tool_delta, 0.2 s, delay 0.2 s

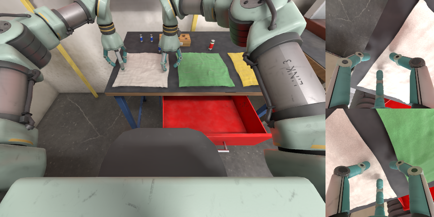R 29 360 516, 0 100 0, 50 0 -87, 52, tips 0 -34 146, 29 17 147, -30 17 147. L -225 359 525, 0 100 0, 50 0 87, 51, tips 0 34 147, 29 -17 147, -29 -17 147. Base. Head 0 55. Camera 1188, 0 83 56, 100 0 0

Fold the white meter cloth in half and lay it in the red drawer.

R500500503500500500499t500500500i500500500m500500500 L500500504500500500501t500500499i500500500m500500500 B500500500
